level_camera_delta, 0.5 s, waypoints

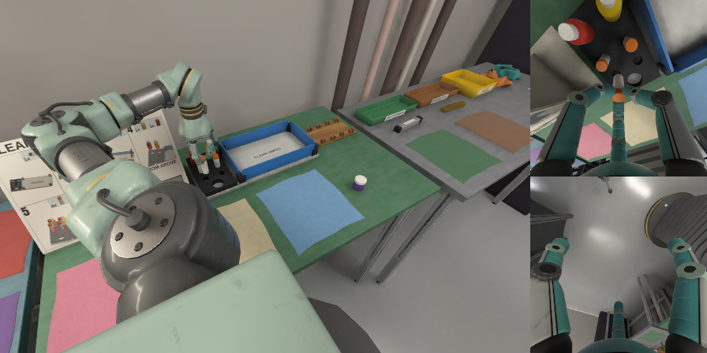R 466 277 -443, 0 100 0, -47 0 88, 142, tips 0 -82 147, 71 41 147, -71 41 147. L -196 493 580, 0 100 0, 91 0 42, 14, tips 0 15 146, 12 -7 146, -14 -8 146. Base. Head 62 45. Camera 619, 0 71 71, 100 0 0

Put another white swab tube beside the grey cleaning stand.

R500500500 L496509498500499499486t500490495i487507493m513506493 B500500500
